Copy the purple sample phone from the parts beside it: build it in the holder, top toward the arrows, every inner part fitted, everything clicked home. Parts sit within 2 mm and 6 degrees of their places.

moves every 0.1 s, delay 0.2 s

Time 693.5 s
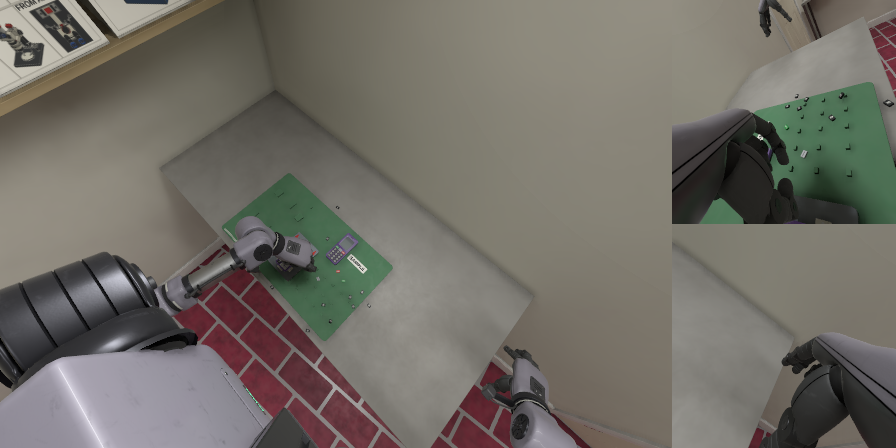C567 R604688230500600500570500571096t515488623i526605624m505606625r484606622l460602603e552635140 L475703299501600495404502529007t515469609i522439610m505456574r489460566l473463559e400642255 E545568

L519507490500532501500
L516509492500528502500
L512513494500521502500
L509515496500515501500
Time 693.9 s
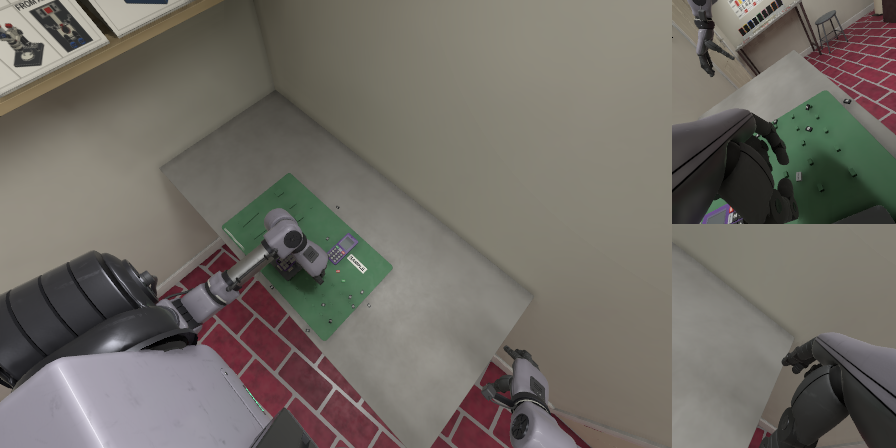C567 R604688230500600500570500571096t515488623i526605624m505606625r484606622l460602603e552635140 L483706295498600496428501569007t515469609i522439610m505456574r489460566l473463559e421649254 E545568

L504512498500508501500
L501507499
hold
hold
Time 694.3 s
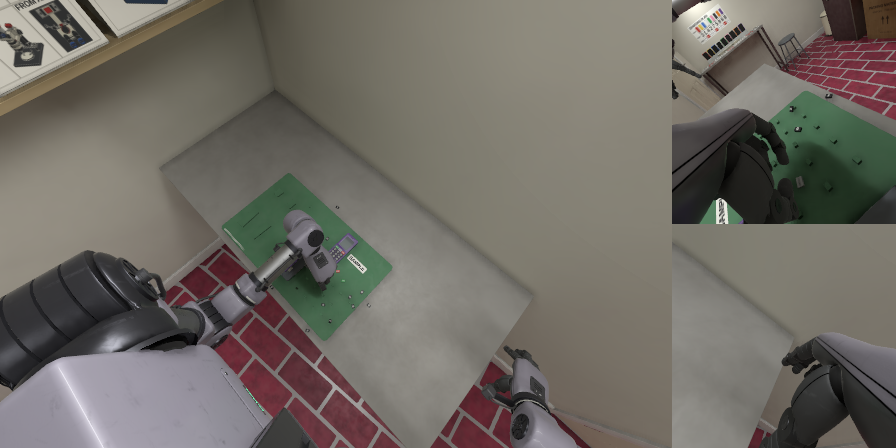C567 R604688230500600500570500571096t515488623i526605624m505606625r484606622l460602603e552635140 L486711293496600497442500582007t515469609i522439610m505456574r489460566l473463559e429651254 E545568

hold
L500509500
L500517500500499500500
L500517500
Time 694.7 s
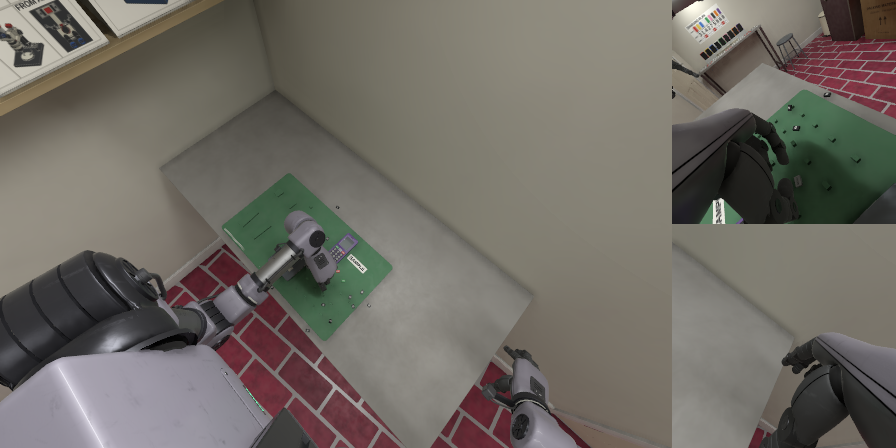C567 R604688230500600500570500571096t515488623i526605624m505606625r484606622l460602603e552635140 L486712293496600497442500582007t515469609i522439610m505456574r489460566l473463559e430651254 E545568

L500512500
L500507500
hold
hold
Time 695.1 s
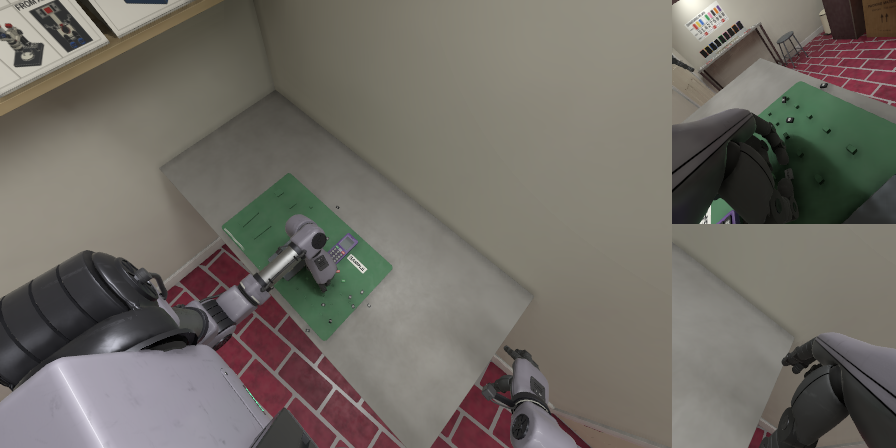C567 R604688230500600500570500571096t515488623i526605624m505606625r484606622l460602603e552635140 L485718293496600497441500581007t515469609i522439610m505456574r489460566l473463559e431651255 E545568

hold
Lt501497500i500504500
Lt500495500i499506500
hold
Lt500496500i499506500
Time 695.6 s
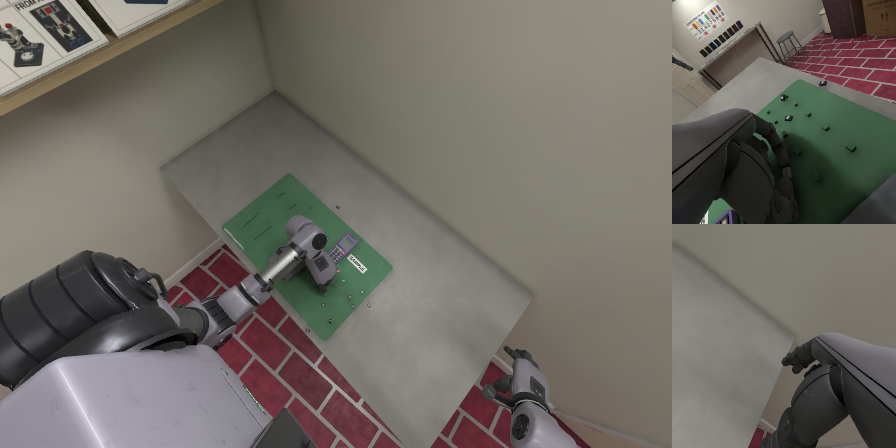C567 R604688230500600500570500571096t515488623i526605624m505606625r484606622l460602603e552635140 L486719293496600497442500581005t515468609i522441610m505456574r489460566l473463559e431651254 E545568

Lt501501499i500502498
Lt501498498i500504497m500500498r500499499l500500499
L500498501t501497497m500500497r500500497l500500497
L500493501t501495498i500504498m500500497
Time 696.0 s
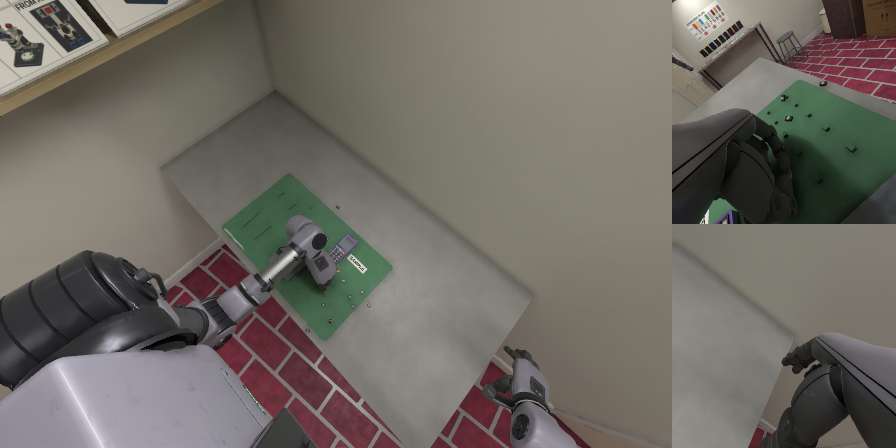C567 R604688230500600500570500571096t515488623i526605624m505606625r484606622l460602603e552635140 L486718293496600497441500581001t515466609i522444610m505456574r489460566l473463559e431651254 E545568

L499486501m500500497r500500497
L497479501500499500500m500500497r500500497l500500498
L491473507500496500500m500500497l500500498
L481470515500492500500m500500497r500500497l500500498
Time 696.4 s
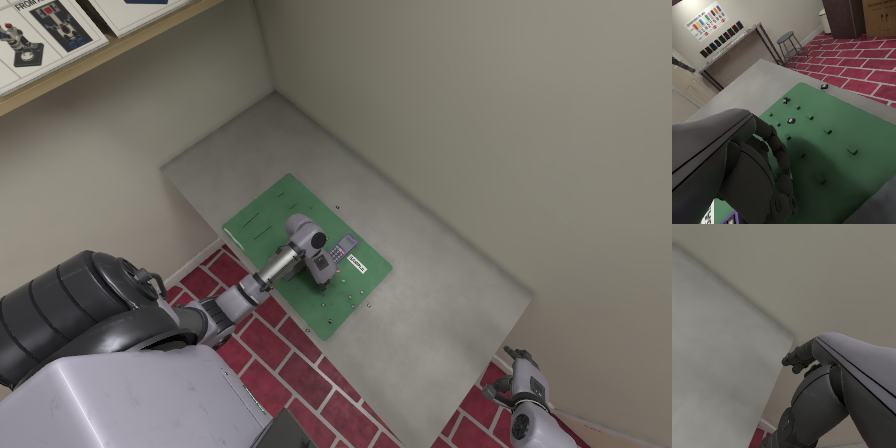C567 R604688230500600500570500571096t515488623i526605624m505606625r484606622l460602603e552635140 L485714294496600497441500581001t515466608i522444610m505456571r489460562l473463556e429651254 E545568

L471474523499489500500
L464484528499486500500m500500497r500499498l500499498
L463495530500485500500
L466505527500486500500
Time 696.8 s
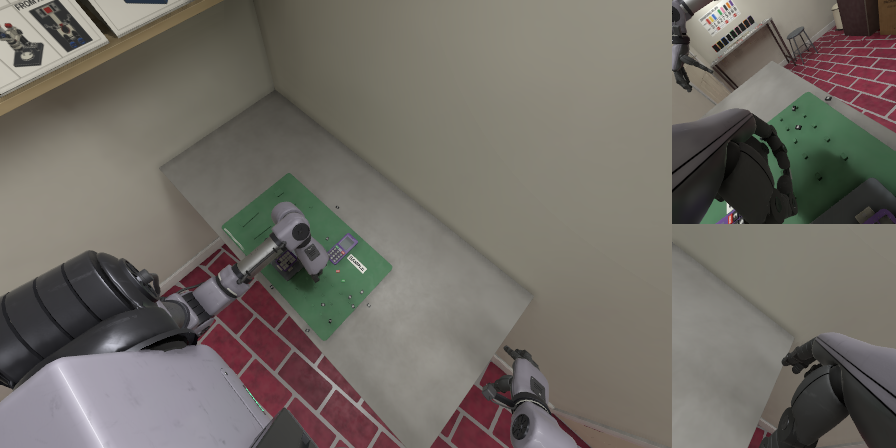C567 R603688230500600500570500571096t515488623i526605624m505606625r484606622l460602603e552635140 L476703301496600497432500573001t515466608i522444610m505456567r489460559l473463554e408645265 E545568

L474514520499489500500m500499499r500499499l500499499
L484519512500493499500
L492519506
L497515502
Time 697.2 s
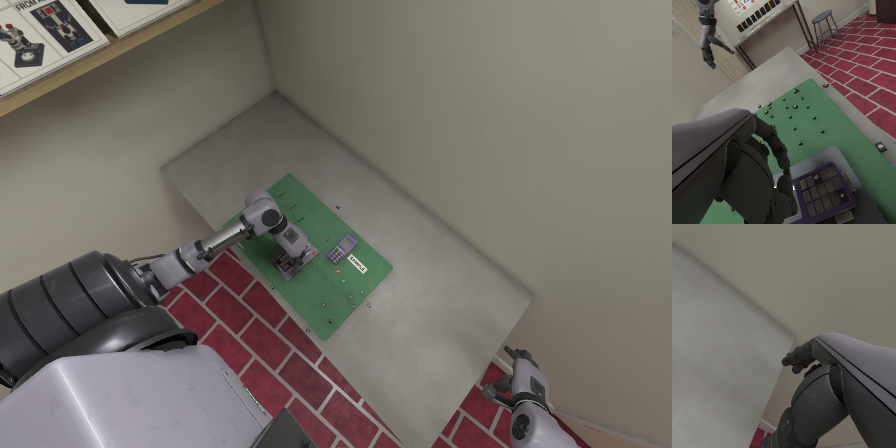C567 R604688230500600500570500571096t515488623i526605624m505606625r484606622l460602603e552635140 L464706311496600495420500560001t515466608i522444610m505456565r488459558l473461552e395637273 E545568

L500509501
hold
hold
hold
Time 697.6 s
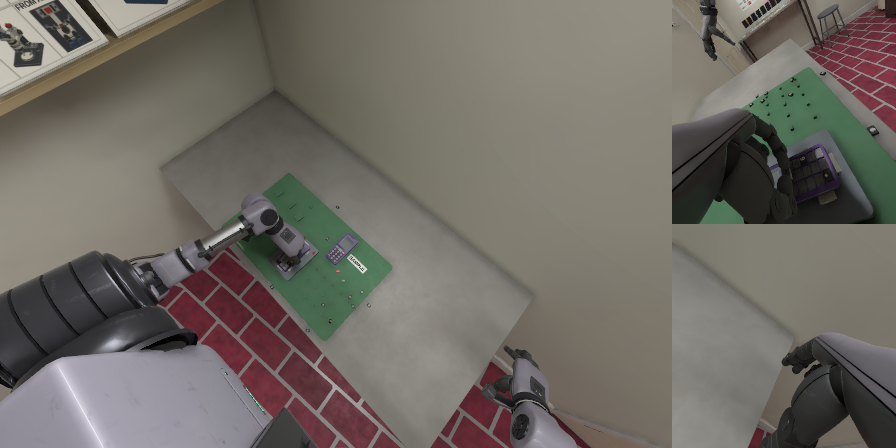C567 R604688230500600500570500571096t515488623i526605624m505606625r484606622l460602603e552635140 L463711312497600496419500559001t515466608i522444610m505455565r488458557l472461552e397638273 E545568

L500502500500499500500
L500503499
L500504499500499500500
L500504500
hold
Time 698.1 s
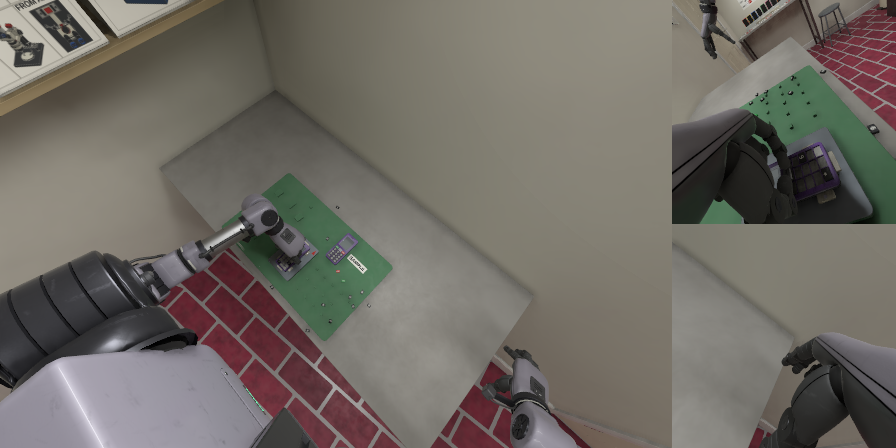C567 R604688230500600500570500571096t515488623i526605624m505606625r484606622l460602603e552635140 L462712311497600496418500558001t515466608i522444610m505455565r488458557l472461552e397638272 E545568

L500501500
hold
hold
Lt500497499i500504498
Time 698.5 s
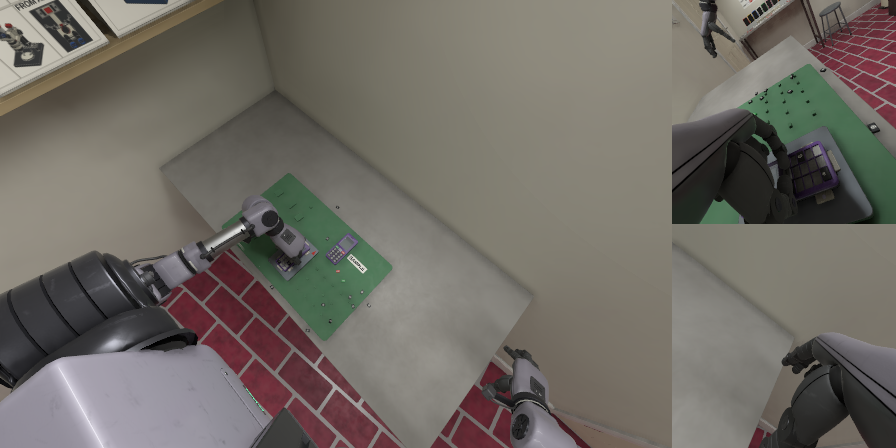C567 R604688230500600500570500571096t515488623i526605624m505606625r484606622l460602603e552635140 L463713311497600496418500557001t516466608i522444610m505455565r488458557l472461552e397639272 E545568

Lt500499500i500501500
Lt500501500i500499500
hold
Lt500502500i500498500
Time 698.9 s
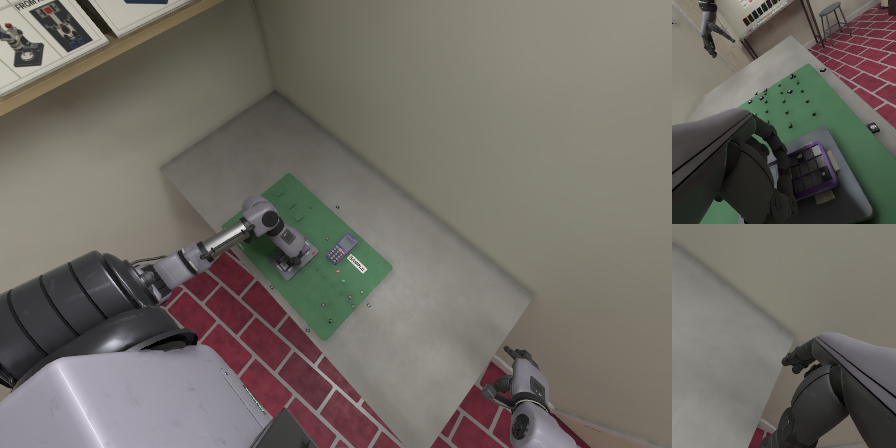C567 R604688230500600500570500571096t515488623i526605624m505606625r484606622l460602603e552635140 L463713311497600496418500557001t515466608i522444610m505455565r488458557l472461552e397639272 E545568

Lt500503500i500495500m500501503r500501502l500501502
Lm500501505r500501505l500501504
Lt500501500m500501507r500501506l500501505
Lm500500506r500501506l500501505
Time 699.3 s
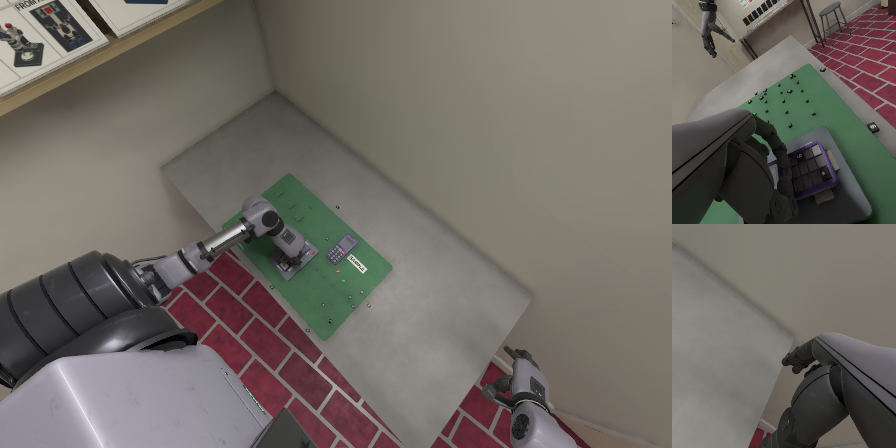C567 R604688230500600500570500571096t515488623i526605624m505606625r484606622l460602603e552635140 L462713311497600496418500557005t515468608i522441610m505456566r488459558l473461553e397639272 E545568

Lm500500504
L500499500l500500502
L500496500m500500501r500500501
L501494499
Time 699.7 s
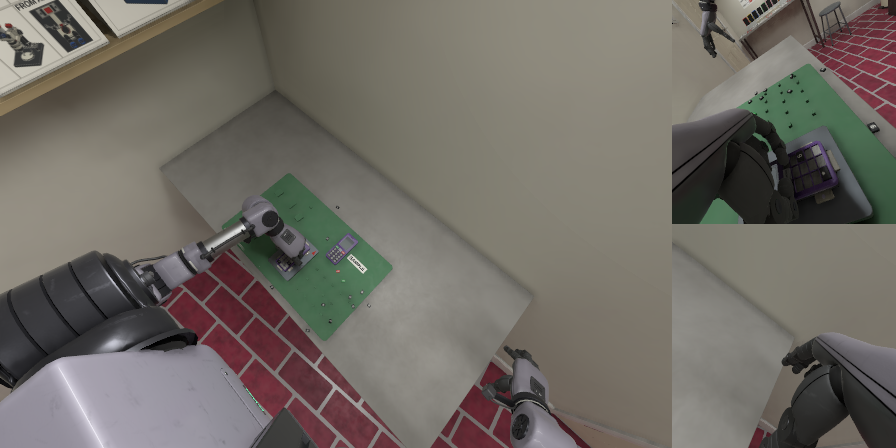C567 R604688230500600500570500571096t515488623i526605624m505606625r484606622l460602603e552635140 L463713311497600496418500557006t515469608i522439610m505456573r489460565l473463559e397639272 E545568

L505495495498500498500
L509499491496500495500
L508502493
L503505497
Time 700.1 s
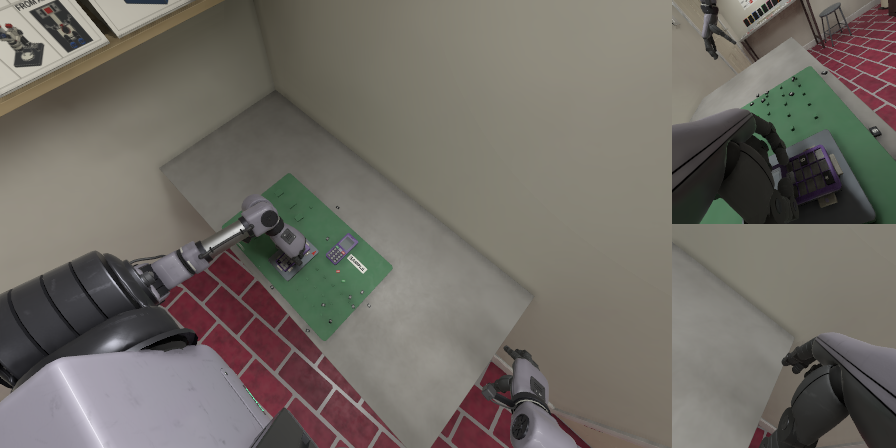C567 R604688230500600500570500571096t515488623i526605624m505606625r484606622l460602603e552635140 L464711310499600494418503558006t515469608i522439610m505456574r489460566l473462559e397638272 E545568

L500507500
L500508500
L500506500
Lt499502502
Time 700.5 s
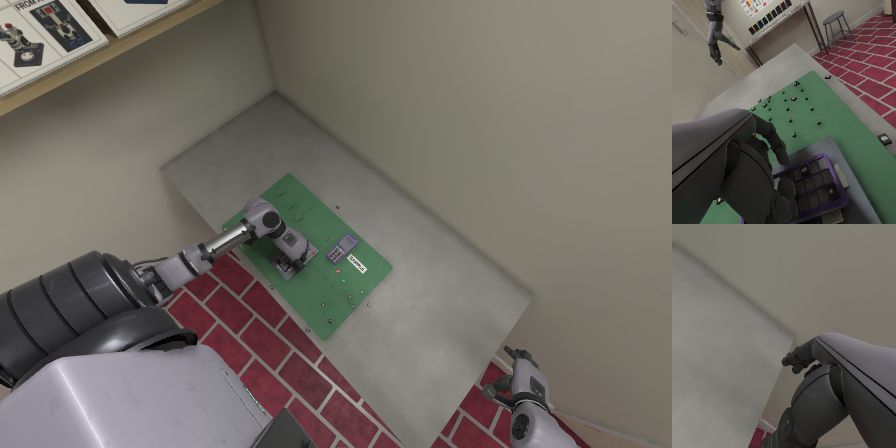C567 R603688230500600500570500571096t515488623i526605624m505606625r484606622l460602603e552635140 L465713309502600493418505557005t516468607i522439610m505456574r489460566l473462559e398639271 E545568

Lt499502503
hold
Lt498503504i500499500
L500500499t498504504
L501495499499498499500
L503489504499492499500t498504504
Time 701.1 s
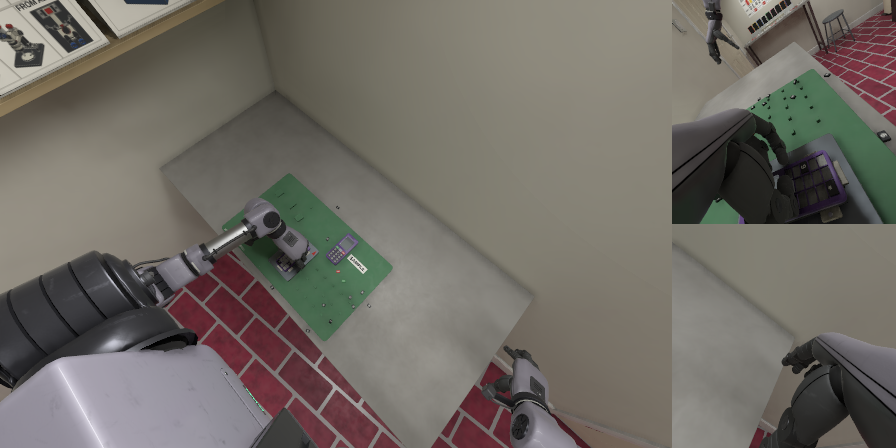C567 R603688230500600500570500571096t515488623i526605624m505606625r484606622l460602603e552635140 L465713309501600493418505557005t516467607i522438610m505456574r489460566l473462559e398639271 E545568

L505483510500485500500t499502502
L508484514500477501500t501499499
L512488516500470500500t501498498
L513492518501467500500t501498498
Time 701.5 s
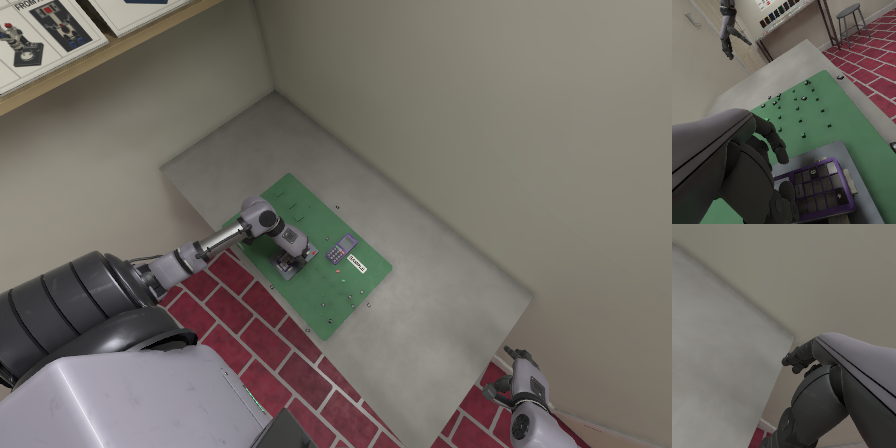C567 R603688230500600500570500571096t515488623i526605624m505606625r484606622l460602603e552635140 L467708312502600493410505544009t514471611i522438610m505456574r489460566l473462559e393636272 E545568

L514493520501465500500
L514494520501464500500
L514496520501464501500
L515497520500463501500
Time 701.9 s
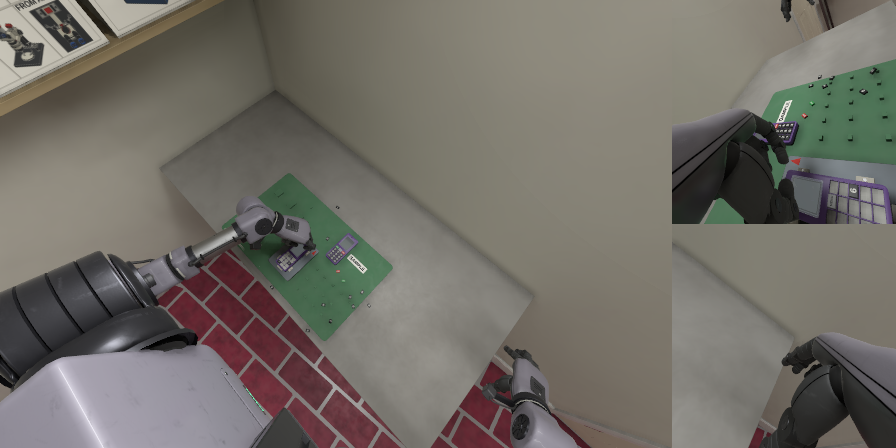C567 R604688230500600500570500571096t515488623i526605624m505606625r484606622l460602603e552635140 L473704320505600494400505496007t515469609i522438610m505456574r489460566l473462559e393637266 E545568

L516497521501463500500
L515498521501464501500
L514499520501464501500
L515500520500464501500
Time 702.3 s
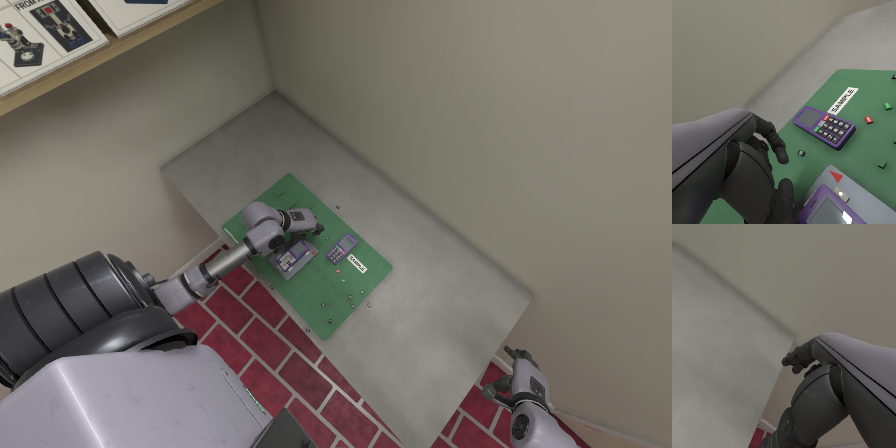C567 R604688230500600500570500571096t515488623i526605624m505606625r484606622l460602603e552635140 L479703329506600497416504445007t515469609i522438610m505456574r489460566l473462559e406645256 E545568

L515500520500463501500
L515501521500463501500
L515502521500463502500
L515502521500463502500
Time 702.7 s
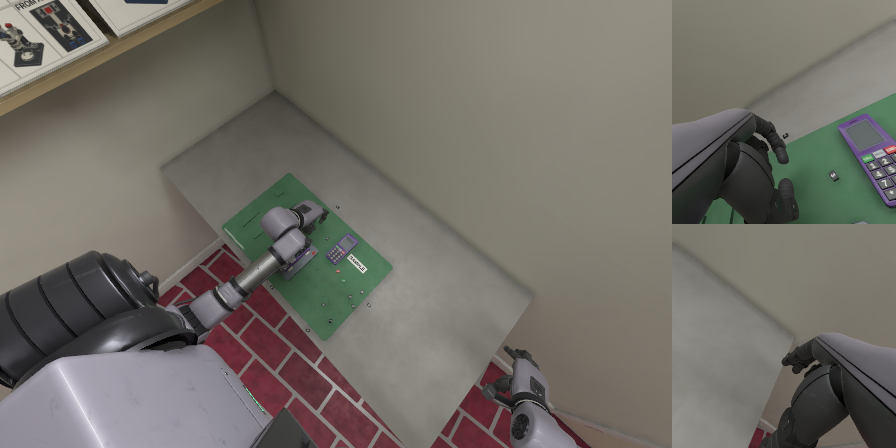C567 R604688230500600500570500571096t515488623i526605624m505606625r484606622l460602603e552635140 L485703337507600499456502410007t515469609i522438610m505456574r489460566l473462559e425650251 E545568

L516502521501463501500
L515503520500464501500
L515504520500464501500
L516506521500463501500
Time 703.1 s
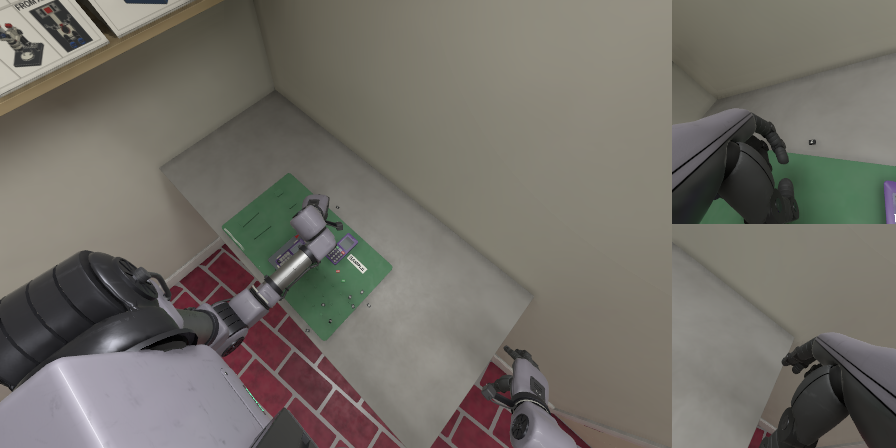C567 R604688230500600500570500571096t515488623i526605624m505606625r484606622l460602603e552635140 L491704346506600502507501400007t515469609i522438610m505456574r489460566l473462559e444651256 E545568

L515507521500464501500
L514508519499468500500
L511510516499472500500
L508513512500479500500
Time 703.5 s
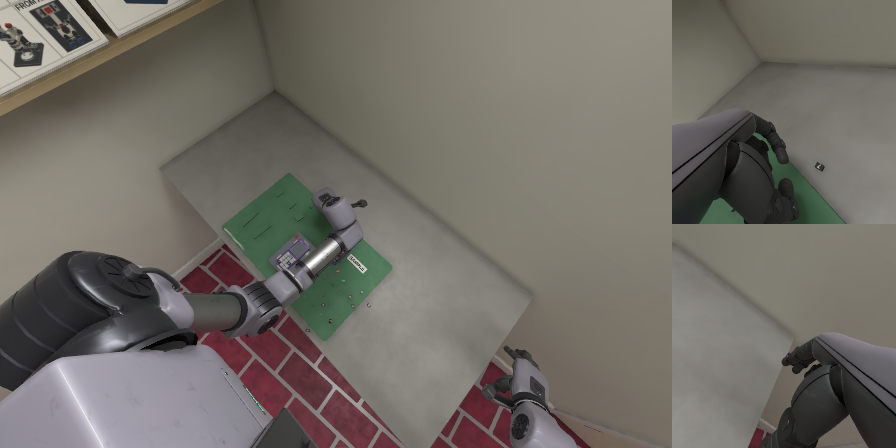C567 R604688230500600500570500571096t515488623i526605624m505606625r484606622l460602603e552635140 L496706354504600503552501414007t515469609i522438610m505456574r489460566l473462559e458649266 E545568

L506515508500485501500
L503513504500492500500
L501507501
L499503500500500500500
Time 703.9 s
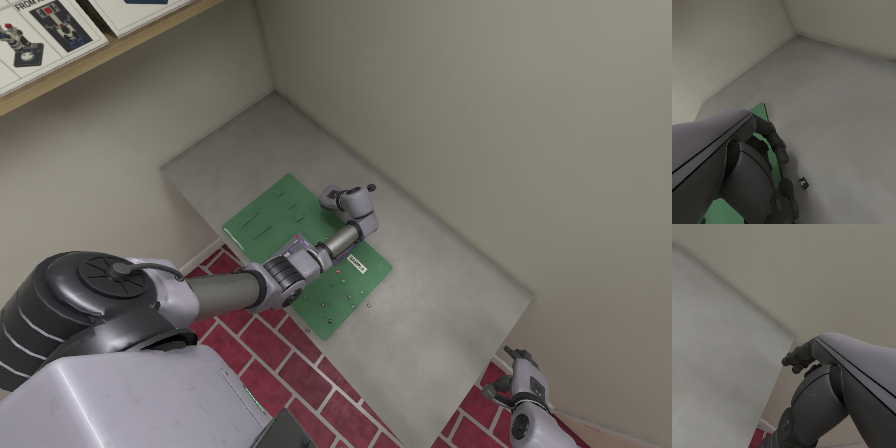C567 R604688230500600500570500571096t515488623i526605624m505606625r484606622l460602603e552635140 L500712360503600504577500437007t515469609i522438610m505456574r489460566l473462559e471642280 E545568

hold
hold
hold
L500509499
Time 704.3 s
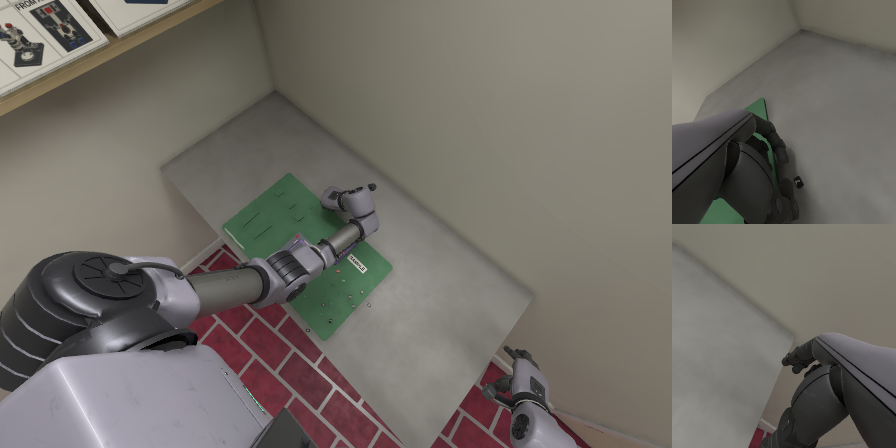C567 R604688230500600500570500571096t515488623i526605624m505606625r484606622l460602603e552635140 L500714360503600504578500437007t515469609i522438610m505456574r489460566l473462559e471641280 E545568

L500517499
L500517500
L500512500
L500507500
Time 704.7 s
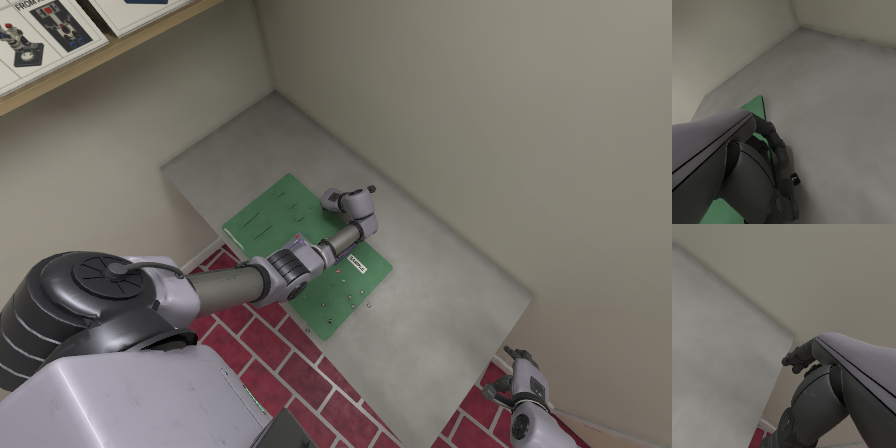C567 R604688230500600500570500571096t515488623i526605624m505606625r484606622l460602603e552635140 L500718360503600504578500437007t515469609i522438610m505456574r489460566l473462559e472640282 E545568

hold
hold
hold
Lt500499500i500502500
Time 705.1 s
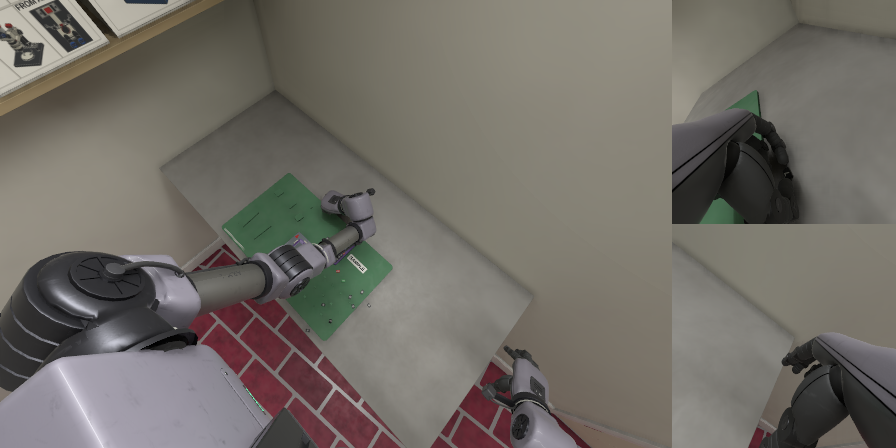C567 R604688230500600500570500571096t515488623i526605624m505606625r484606622l460602603e552635140 L500721360503600504578500437007t515469609i522438610m505456574r489460566l473462559e473640283 E545568

Lt500496500i499505500
Li499505500
Lt500496499i499506499
Lt500497499i499506499
Lt500501499i500501499
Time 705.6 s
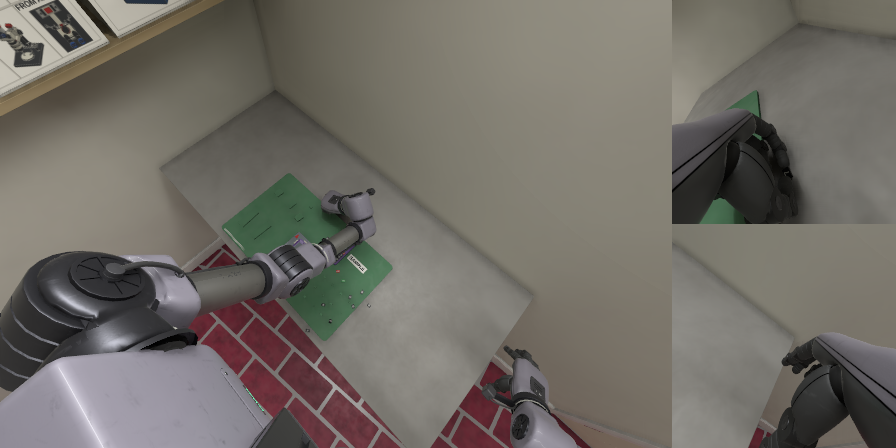C567 R604688230500600500570500571096t515488623i526605624m505606625r484606622l460602603e552635140 L500721360503600504578500437001t515466609i522443610m505456574r489460566l473462559e473640283 E545568

Lt501498498i500503498m500500498r500500498l500500499
Lt501497498m500500497r500500497l500500497
L500499500t501495498i500504498m500500497
L500496500m500500497r500500497
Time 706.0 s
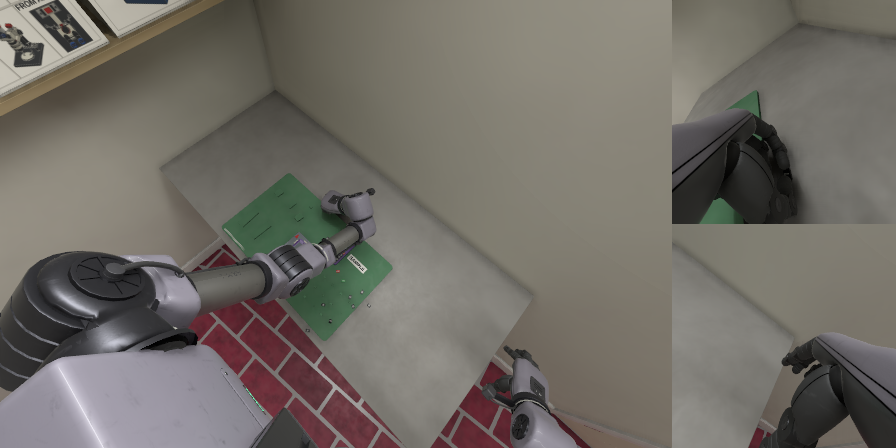C567 R604688230500600500570500571096t515488623i526605624m505606625r484606622l460602603e552635140 L500721360503600504578500437001t515466608i522444609m505456572r489460564l473462558e473640282 E545568

L500491500m500500497r500500497l500500498
L498482497500505500500m500500497l500500498
L494475493500512500500m500500497r500500497l500500498
L488476488499520500500
